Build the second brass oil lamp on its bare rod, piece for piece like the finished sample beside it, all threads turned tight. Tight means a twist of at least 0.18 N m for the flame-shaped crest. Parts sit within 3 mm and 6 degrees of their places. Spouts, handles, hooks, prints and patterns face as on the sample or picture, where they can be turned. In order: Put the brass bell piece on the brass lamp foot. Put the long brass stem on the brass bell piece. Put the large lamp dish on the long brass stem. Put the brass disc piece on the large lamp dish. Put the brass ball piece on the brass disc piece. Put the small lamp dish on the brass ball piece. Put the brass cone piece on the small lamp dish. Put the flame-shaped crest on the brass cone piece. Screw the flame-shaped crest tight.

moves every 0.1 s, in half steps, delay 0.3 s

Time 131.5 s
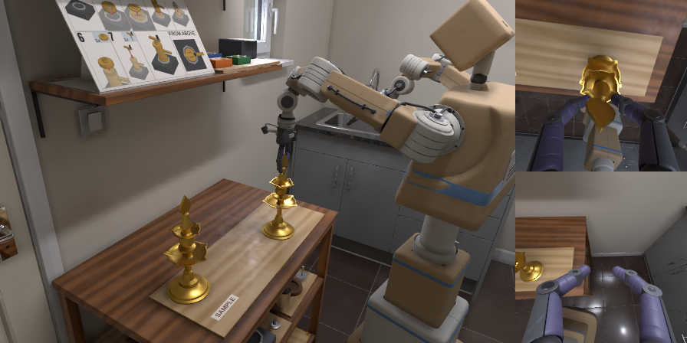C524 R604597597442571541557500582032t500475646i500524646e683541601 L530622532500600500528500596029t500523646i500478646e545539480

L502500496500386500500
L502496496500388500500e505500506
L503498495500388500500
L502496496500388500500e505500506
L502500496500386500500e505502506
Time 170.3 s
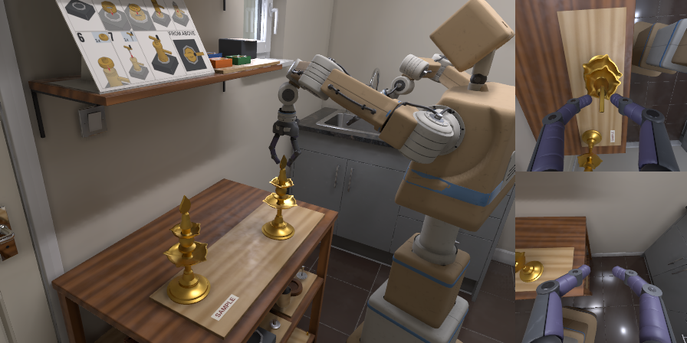C524 R604597597442571541557500582032t500475646i500524646e683541601 L530617532500600500586500448027t500522646i500478646e546537480

hold
hold
L502500496
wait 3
L502498496500506500500t500496500i500504500
L502498496500512500500
L502498496501510502500t500496500i500504500
L502498496501506502500t500496500i500505500
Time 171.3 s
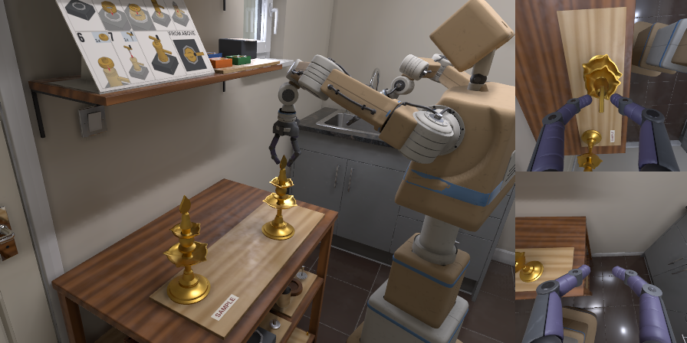C524 R604597597442571541557500582032t500475646i500524646e683541601 L530617532500600500586500448027t500522646i500478646e546537480

Lt500496500
L502498496500502500500t500496500i500504500
Lt500496500i500505500
L503498495500502500500t500496500
Lt500496500i500505500
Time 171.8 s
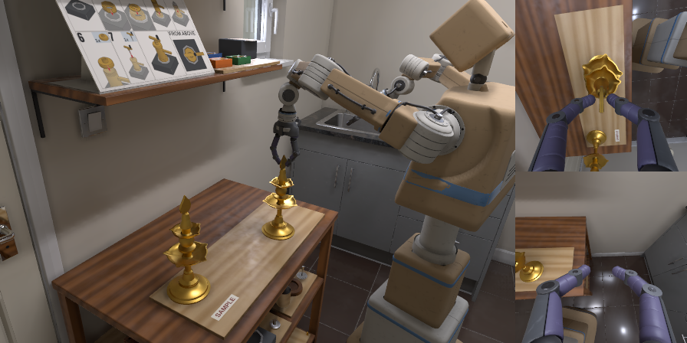C524 R604597597442571541557500582032t500475646i500524646e683541601 L530617532500600500582500443015t500516646i500484646e546537480

L502496496500504500500t500496500i500505500
L502498496500508500500t500496500i500505500
L502498496500514500500t500495498i500508497
L502500496500526500500t500483491i500526485
L502502496500534500500t500472482i500540470
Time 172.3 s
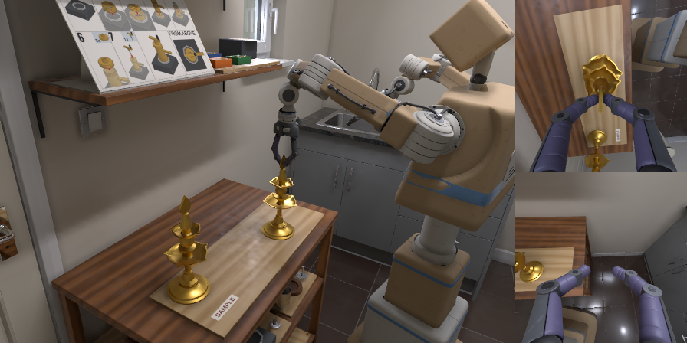C524 R604597597442571541557500582032t500475646i500524646e683541601 L530617532500600500581500441004t500511646i500490647e546537480

L502504496500538500500t500469479i500543465
L502504496500544500500i500543466
L502504496500568500500e508490504
L502504496500594500500
L502502496500608500500
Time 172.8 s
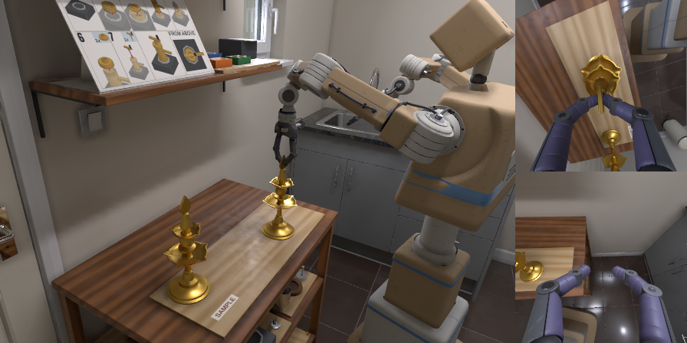C524 R604597597442571541557500582032t500475646i500524646e683541601 L530618532500600500565500424000t500508645i500492646e546536480

L502502496499610498500
L502502496499610498500e504504505
L502502496500612500500
L502502496500612500500e498512504
L502502496500610500500
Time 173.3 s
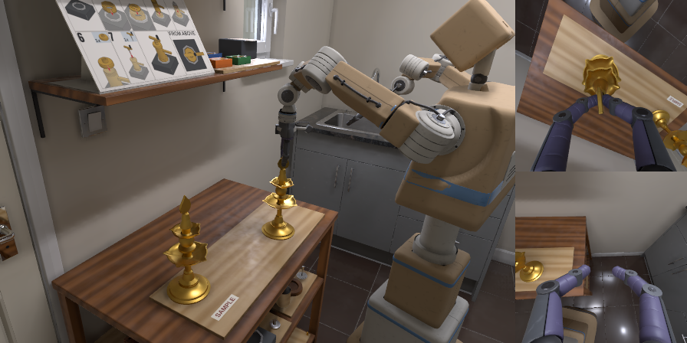C524 R604597597442571541557500582032t500475646i500524646e683541601 L530618532500600500495500400000t500508645i500492645e548532480

L502502496499612498500e501510504
L502502496500614500500
L502504496500612500500e501510507
L502502496500614500500e501510507
L502502496500614500500
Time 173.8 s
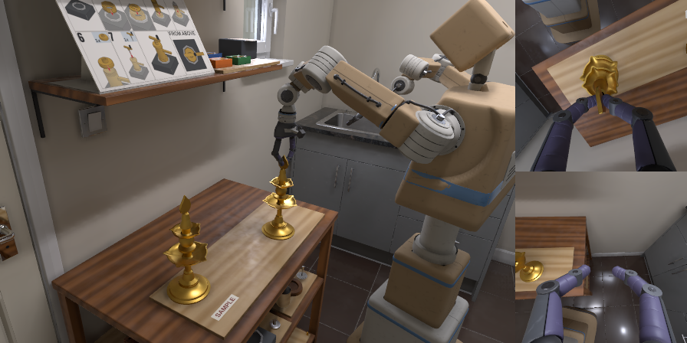C524 R604597597442571541557500582032t500475646i500524646e683541601 L530618532500600500415500448000t500508645i500492646e547533479

L502504496500610500500e502506506
L503502495500610500500e501510507
L502502496500608500500
L502502496500590500500e502506506
L503502495500568500500
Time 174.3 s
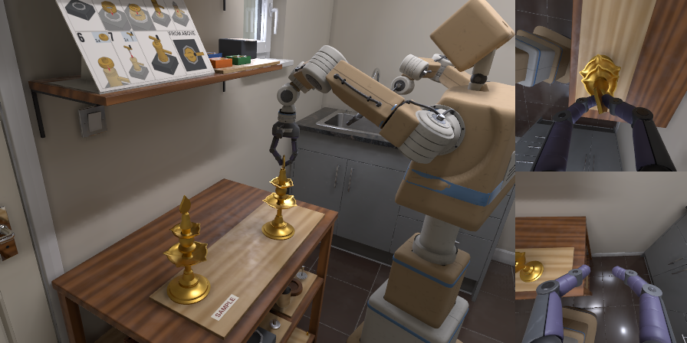C524 R604597597442571541557500582032t500475646i500524646e683541601 L530618532500600500409500540000t500508645i500492646e547532479

L502504496500548500500
L502504496500536500500e501512507
L502502496500522500500
L502504496500512500500
hold
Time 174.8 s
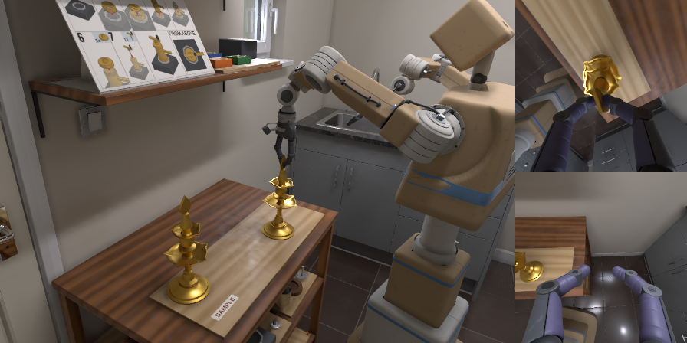C524 R604597597442571541557500582032t500475646i500524646e683541601 L530618532500600500454500589001t500509645i500491646e548532480

hold
L502504493501512502500
L502504493501518502500
L502504496500526500500
L502504496500530500500
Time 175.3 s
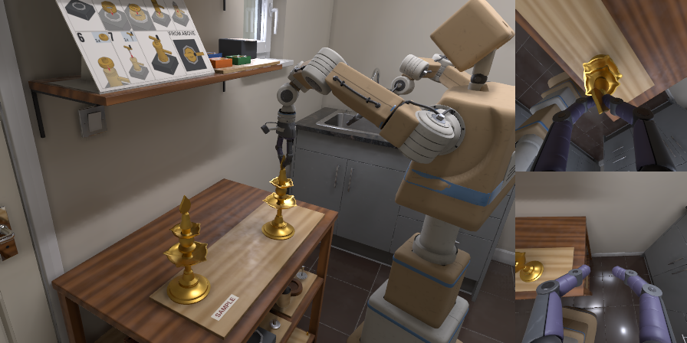C524 R604597597442571541557500582032t500475646i500524646e683541601 L530618532501600500462500592002t500509645i500491646e547533480

L501504494500524503500
hold
L501504494
hold
hold
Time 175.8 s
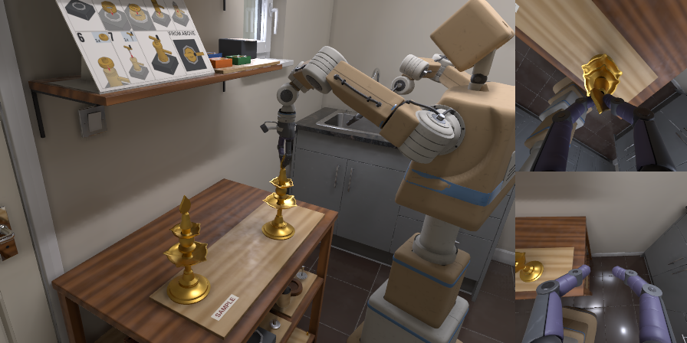C524 R604597598442571541557500582032t500475646i500524646e683541601 L530618532501600500475501597004t500510645i500490647e548533480

L501504494501486502500t500482491i500527485
L501504494501462502500t500499500i500501500
L501504494501446502500t500502500i500498500
L501504494500444503500t500505500i500495500
L501502494498442501500t500511500i500488500
L502496496500444500500t500519500i500481499
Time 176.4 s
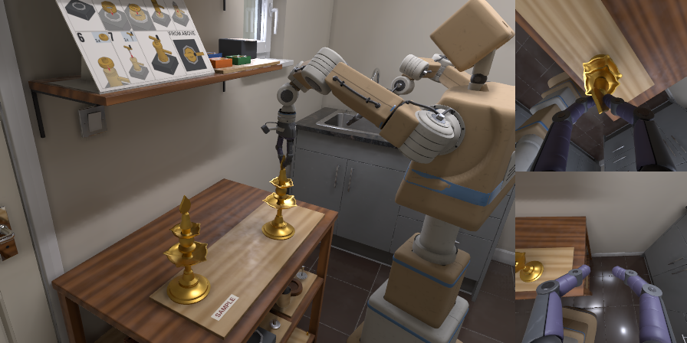C524 R604597597442571541557500582032t500475646i500524646e683541601 L530618532501600500458500591005t500511646i500490647e547533480

L505478496500462500500t500513500i500485500
L503458495t500507500i500492500
L505446493e521464501
L510448487
L524460473
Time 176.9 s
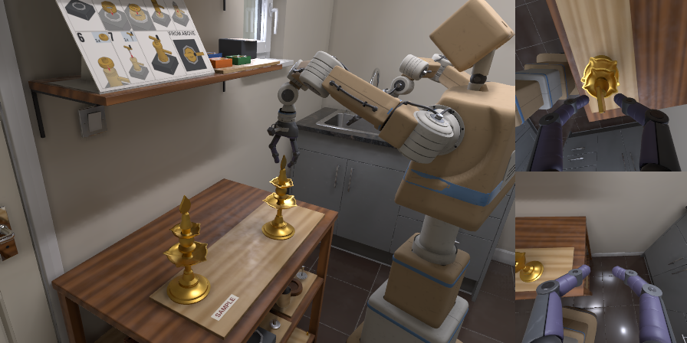C524 R604597597442571541557500582032t500475646i500524646e683541601 L530616532500600500424500565039t500528646i500473646e546535480

L539476456e484466454
L557490437e473468437
L570492427e472474433
L573492424e480474437
L569494430e489476448
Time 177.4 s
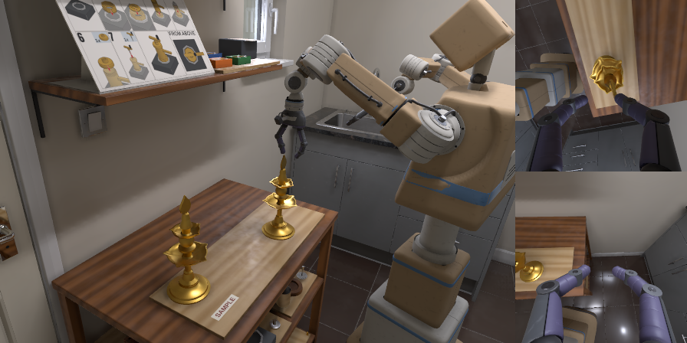C524 R604597598442571541557500582032t500475646i500524646e683541601 L536607526499600500424500565040t500529646i500472647e547526474

L553496445
L539496462
L519496479
hold
hold
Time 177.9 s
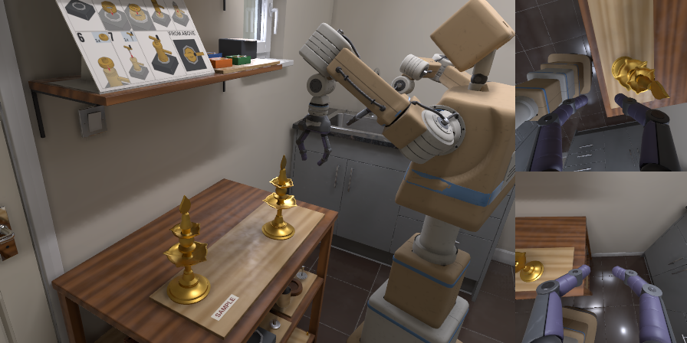C524 R604597597442571541557500582032t500475646i500524646e683541601 L551605510499600500424499565040t500529646i500472647e542519458

hold
hold
hold
L502498499
hold
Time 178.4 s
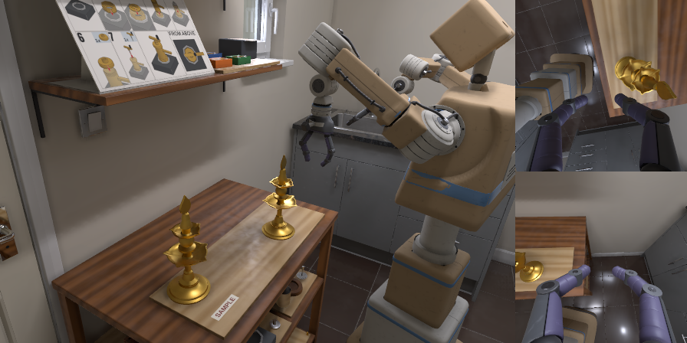C524 R604597597442571541557500582032t500475646i500524646e683541601 L553605508500600500424500565040t500529646i500472647e541519457

hold
hold
hold
hold
hold
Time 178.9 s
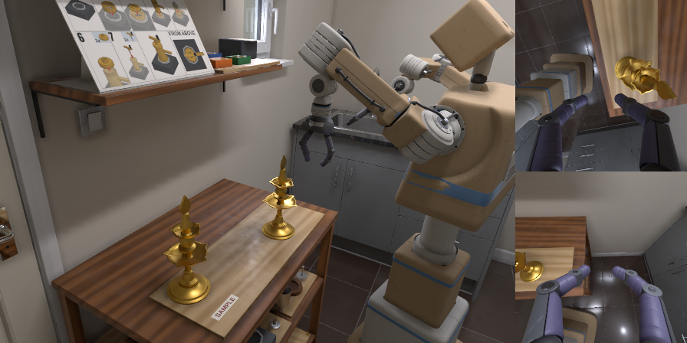C524 R604597597442571541557500582032t500475646i500524646e683541601 L553605508500600500424500565040t500529646i500472647e541519457

done
